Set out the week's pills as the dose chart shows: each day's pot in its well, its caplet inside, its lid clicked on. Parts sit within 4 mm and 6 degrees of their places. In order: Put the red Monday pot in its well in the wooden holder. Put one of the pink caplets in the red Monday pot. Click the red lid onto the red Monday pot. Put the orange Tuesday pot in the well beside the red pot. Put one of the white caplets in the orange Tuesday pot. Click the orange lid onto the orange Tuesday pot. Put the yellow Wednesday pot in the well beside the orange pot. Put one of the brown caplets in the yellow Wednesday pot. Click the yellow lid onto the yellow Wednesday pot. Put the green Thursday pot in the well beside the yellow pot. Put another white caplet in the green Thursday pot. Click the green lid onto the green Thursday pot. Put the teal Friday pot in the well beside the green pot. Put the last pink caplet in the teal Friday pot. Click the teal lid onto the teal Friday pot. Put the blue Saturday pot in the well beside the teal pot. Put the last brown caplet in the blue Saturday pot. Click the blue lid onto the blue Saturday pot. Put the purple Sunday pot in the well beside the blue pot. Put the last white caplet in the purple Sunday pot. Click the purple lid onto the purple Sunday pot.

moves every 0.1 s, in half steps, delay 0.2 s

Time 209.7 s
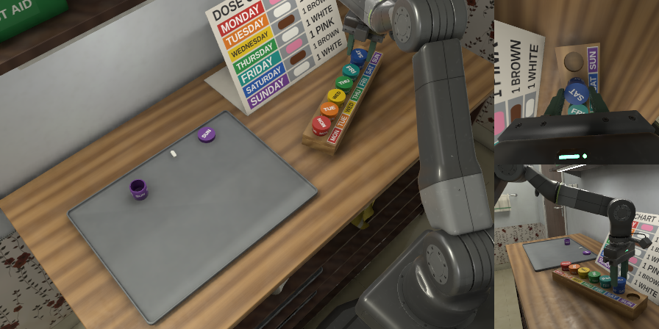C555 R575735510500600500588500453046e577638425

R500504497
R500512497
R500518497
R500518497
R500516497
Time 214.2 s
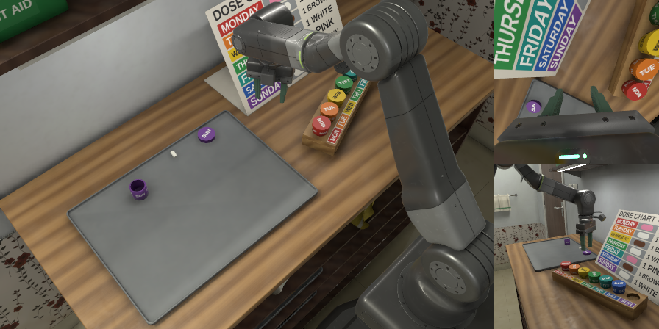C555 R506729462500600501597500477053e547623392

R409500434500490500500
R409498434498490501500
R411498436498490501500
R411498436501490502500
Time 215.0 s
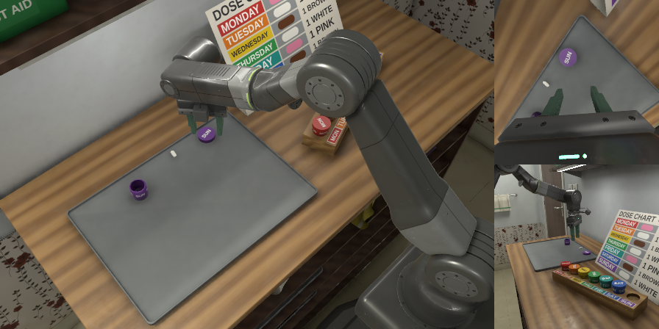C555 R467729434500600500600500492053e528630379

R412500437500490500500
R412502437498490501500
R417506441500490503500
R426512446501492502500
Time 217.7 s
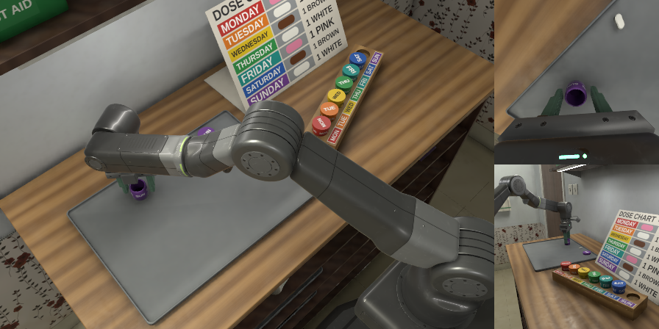C555 R430748408500600500600500506053e506652369

R502498499500500500460
R502498499500500500460
R503498500500500500460
hold
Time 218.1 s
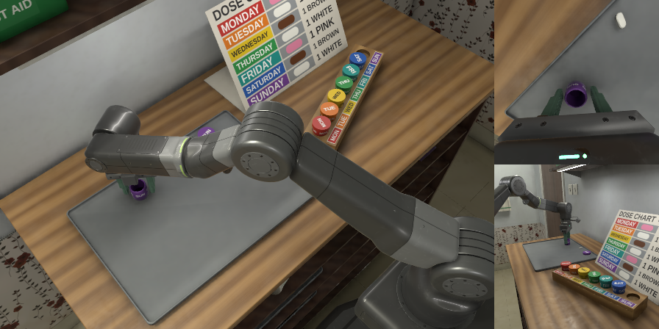C555 R430748408500600500600500506053e506652369

R503498500500500500461
hold
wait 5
R503474500
R503450500
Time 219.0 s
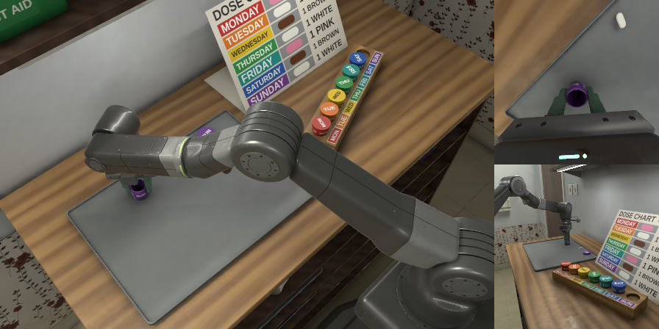C555 R430748408500600500600500506038e506652369

R503432500
R506434501
R513442507
R528454519500502500500
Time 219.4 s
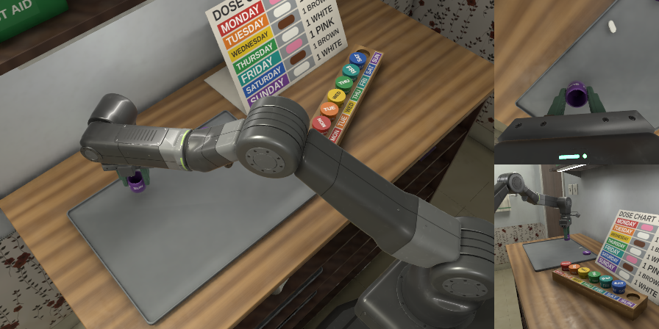C555 R430736408500600500600500506038e509647368

R550468534500504500500
R570480549500506500500
R581488561500508500500
R587494564500510500500
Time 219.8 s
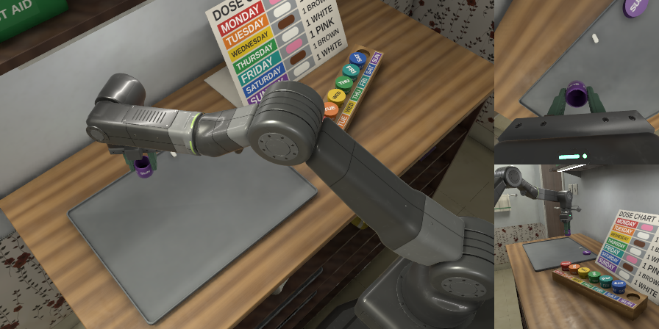C555 R440729415500600500600500504038e515640371

R591498566500510500500
R592498565502510499500
R591498566502510499500
R591498566500508500500
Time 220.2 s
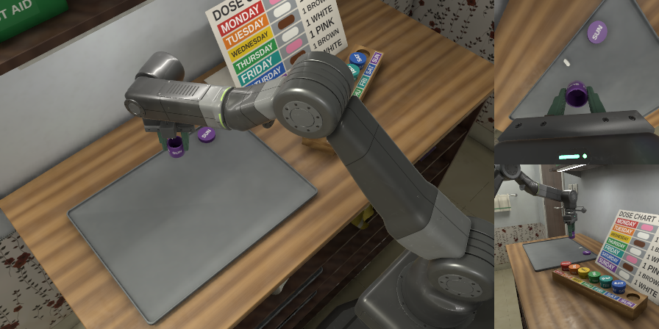C555 R461729431500600500600500495038e525632377

R591498566500508500500
R591498566500510500500
R591498566502510499500
R591498566502510499500
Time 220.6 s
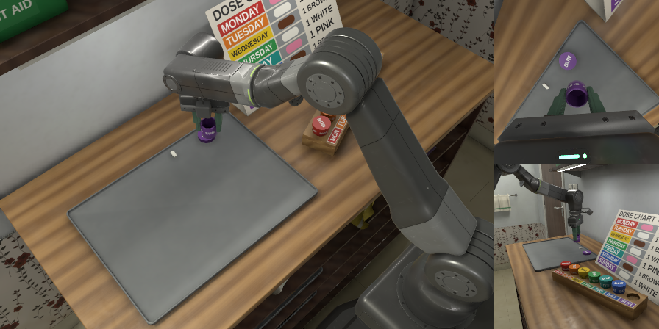C555 R477729444499600500599501489038e535627384

R591498566500510500500
R591500566500508500500
R588498566500508500500
R589498564502510499500
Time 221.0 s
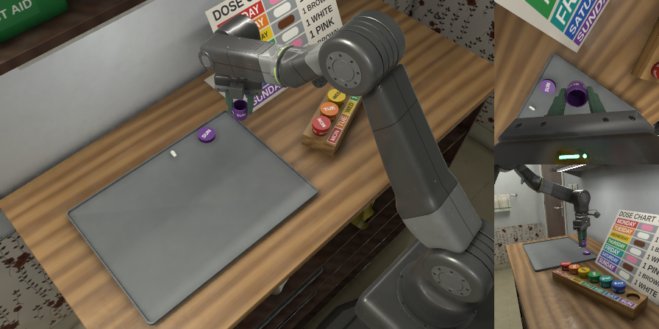C555 R497729458499600500598501483038e543625392

R589498564502510499500
R589498564500510500500
R589498564500510500500
R589498564500508500500
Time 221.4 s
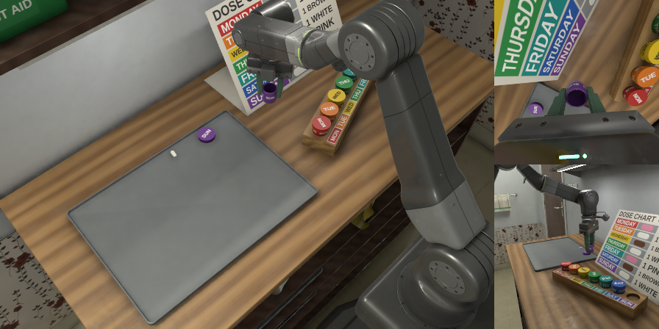C555 R518729474499600500597501475038e552625399

R588498566502508499500
R588500566502510499500
R589498564502510499500
R589498564500510500500
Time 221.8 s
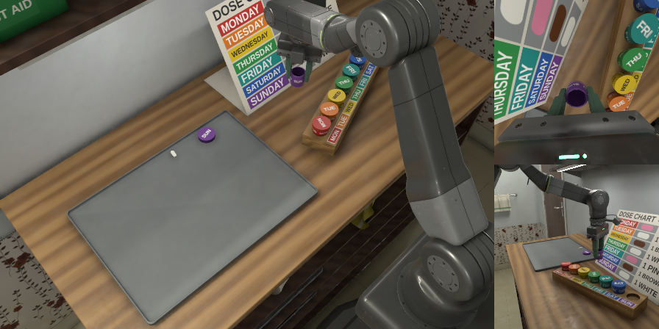C555 R534729487500600500595500469038e560628408

R589498564500510500500
R589498564500510500500
R588498563502508499500
R587498564502508499500
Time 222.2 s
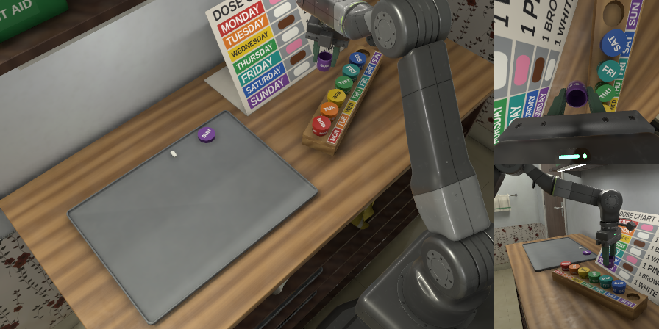C555 R556729503499600500592500461038e568633417

R585498562502510499500
R583500559500510500500
R571506551500508500500
R558512541502506499500
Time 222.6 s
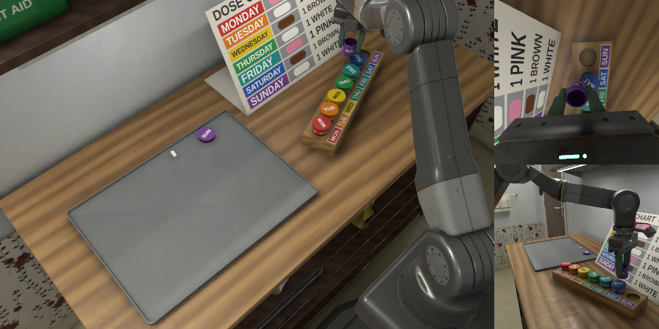C555 R572729515500600500590500456038e576642427

R538522526
R520528512
R508532504
R502526499
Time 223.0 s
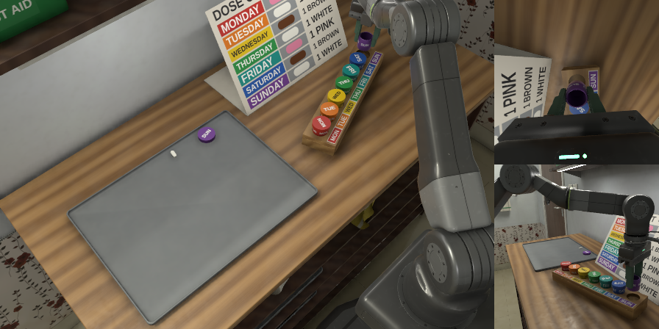C555 R581734522500600500589500454038e580649432

R500514497500502500500
hold
hold
hold
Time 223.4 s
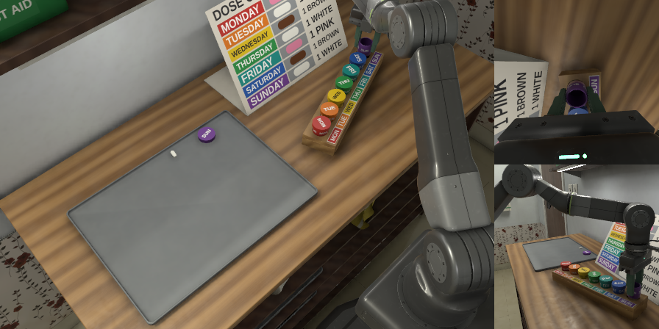C555 R581738522500600500588500453038e580650433

hold
R498498497
R496498495
R496498495
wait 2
R500506497
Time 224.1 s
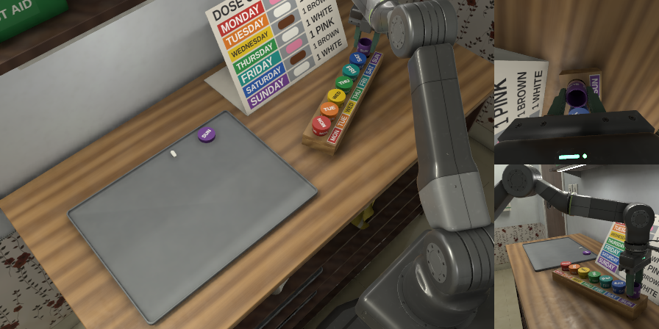C555 R581738522500600500588500453038e580650433

R502516496
R502522496
R500518497
R499508498
